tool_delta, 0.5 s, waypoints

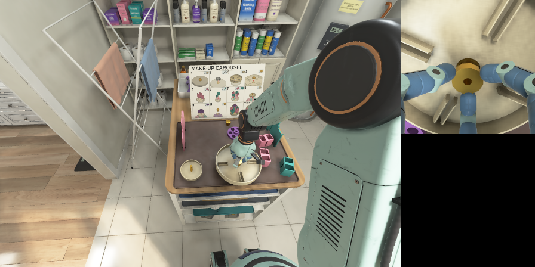R 167 614 361, 0 100 0, -100 0 -4, 28, tips 0 -23 145, 19 11 145, -18 11 145. Base. Camera 1533, 0 76 64, 100 0 0

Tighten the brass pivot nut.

R500500504500500464485t500504499i494497498m505497498
